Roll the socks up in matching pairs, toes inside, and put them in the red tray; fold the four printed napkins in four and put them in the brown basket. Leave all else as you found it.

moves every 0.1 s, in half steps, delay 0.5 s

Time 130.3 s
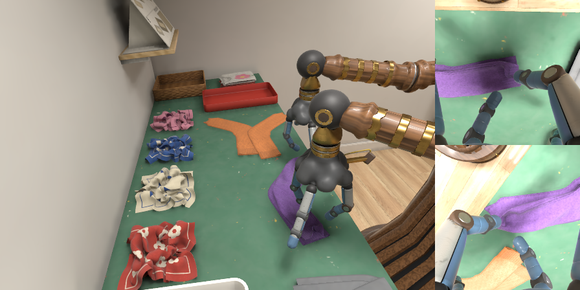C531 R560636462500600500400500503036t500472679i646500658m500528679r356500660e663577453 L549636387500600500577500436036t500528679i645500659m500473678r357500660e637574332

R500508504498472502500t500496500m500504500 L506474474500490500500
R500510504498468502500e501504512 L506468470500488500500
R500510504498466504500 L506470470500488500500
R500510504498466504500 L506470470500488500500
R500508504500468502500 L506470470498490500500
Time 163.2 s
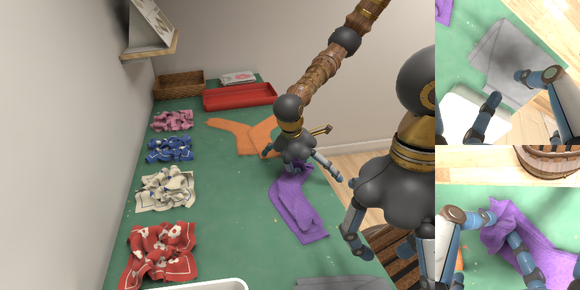C531 R553654454522594527440534428033t500457679i639500661m500510678r361500662e604567514 L555602328500600500600500497036t500528679i646500657m500473678r357500660e649544282

hold
R502500506494500504500
R504500508486500509500
R506502508485500511500
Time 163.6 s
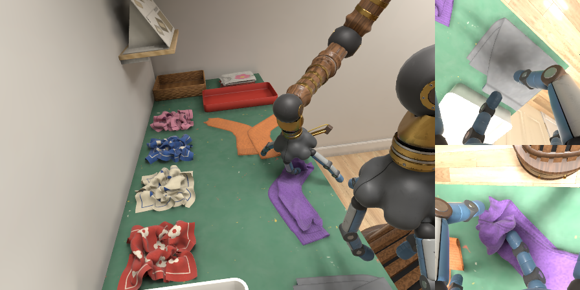C531 R553654454522594527440534428055t500436679i640500661m500510678r361500661e604567514 L555602328500600500600500497036t500528679i646500657m500473678r357500660e649544282

R506502506487500511500
R504502506487500511500
R504504506487500511500
R504504506489500511500
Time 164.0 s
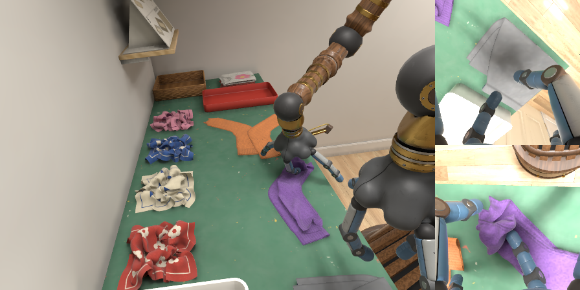C531 R553654455518596522439529427055t500435679i640500661m501510678r361500661e608568517 L555602328500600500600500497036t500528679i646500657m500473678r357500660e649544282

R504504506489500511500
R502504506487500511500
R502504506487500511500
R504504506486500509500
